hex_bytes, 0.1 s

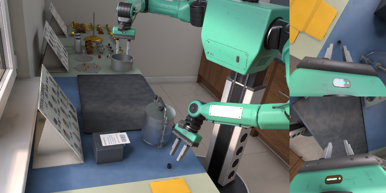R -71 426 1319, 0 100 1, -100 0 -4, 40. L 200 683 838, -34 91 -26, -60 0 80, 32. Base. Camera 1504, 5 46 89, 99 -10 0

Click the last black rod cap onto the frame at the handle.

800800800800800800A36800800800800800800B66800800800
